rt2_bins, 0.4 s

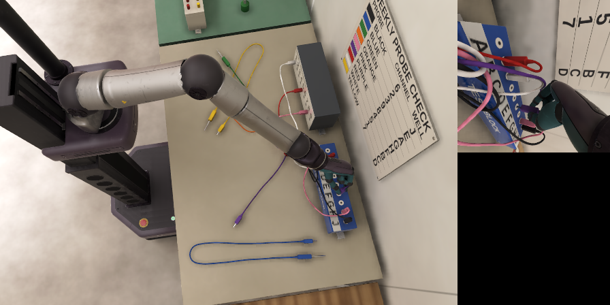R 749 -295 109, 14 -71 -69, 98 19 1, 0, tips 13 37 123, 16 59 126, 7 45 63, -10 43 56, -22 42 51. Base. Camera 422 -490 1168, 0 33 -94, 99 -14 -5

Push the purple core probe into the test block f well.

0 128 128 122 128 128 128 255 128 128 128 128 128 128 128 128 128 128 128 128 128 128 128 128 128 128
